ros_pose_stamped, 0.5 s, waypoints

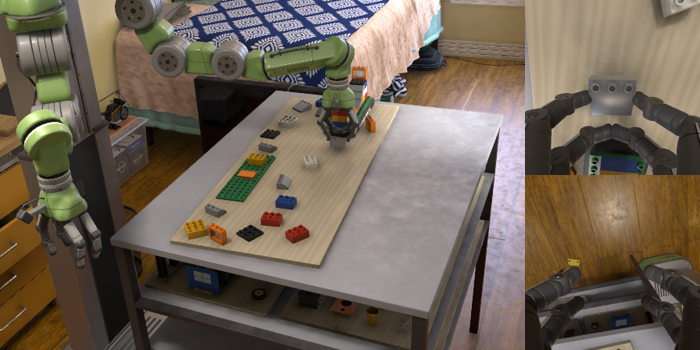R 388 -551 181, 0 0 -100, -98 19 0, 66, tips 18 -41 146, 18 41 146, -18 41 146, -18 -41 146. L 617 350 54, 0 0 -100, -98 -18 0, 40, tips 19 27 146, 18 -29 146, -18 -5 139, -18 5 139. Base. Camera 1242 -1356 923, -41 78 -48, 90 43 -7
right_pose: {position: {x: 0.3878, y: -0.5511, z: 0.1812}, orientation: {x: -0.637, y: 0.771, z: 0.000, w: 0.000}}
right_gripper: {position: 0.0663}
right_thumb: {thumb_x: 0.0184, thumb_y: -0.0408, thumb_z: 0.1464}
right_index: {index_x: 0.0184, index_y: 0.0415, index_z: 0.1463}
right_middle: {middle_x: -0.0184, middle_y: 0.0406, middle_z: 0.1462}
right_ring: {ring_x: -0.0184, ring_y: -0.0406, ring_z: 0.1462}
left_pose: {position: {x: 0.6169, y: 0.3502, z: 0.0537}, orientation: {x: -0.768, y: 0.641, z: 0.001, w: 0.002}}
left_gripper: {position: 0.0403}
left_thumb: {thumb_x: 0.0185, thumb_y: 0.0271, thumb_z: 0.1460}
left_index: {index_x: 0.0184, index_y: -0.0291, index_z: 0.1463}
left_middle: {middle_x: -0.0184, middle_y: -0.0048, middle_z: 0.1390}
left_ring: {ring_x: -0.0184, ring_y: 0.0048, ring_z: 0.1393}
base: {forward: 0.0000, left: 0.0000, turn_left: 0.000}

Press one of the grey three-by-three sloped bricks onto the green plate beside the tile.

right_pose: {position: {x: 0.3870, y: -0.5522, z: 0.1809}, orientation: {x: -0.637, y: 0.771, z: 0.000, w: 0.001}}
right_thumb: {thumb_x: 0.0184, thumb_y: -0.0407, thumb_z: 0.1464}
right_index: {index_x: 0.0184, index_y: 0.0411, index_z: 0.1462}
right_middle: {middle_x: -0.0184, middle_y: 0.0412, middle_z: 0.1461}
right_ring: {ring_x: -0.0184, ring_y: -0.0412, ring_z: 0.1461}
left_pose: {position: {x: 0.5088, y: 0.1776, z: 0.0708}, orientation: {x: -0.747, y: 0.664, z: 0.001, w: -0.001}}
left_gripper: {position: 0.0254}
left_thumb: {thumb_x: 0.0185, thumb_y: -0.0117, thumb_z: 0.1274}
left_index: {index_x: 0.0184, index_y: 0.0242, index_z: 0.1164}
left_middle: {middle_x: -0.0184, middle_y: 0.0193, middle_z: 0.1220}
left_ring: {ring_x: -0.0184, ring_y: -0.0192, ring_z: 0.1222}
base: {forward: 0.0001, left: 0.0002, turn_left: 0.000}
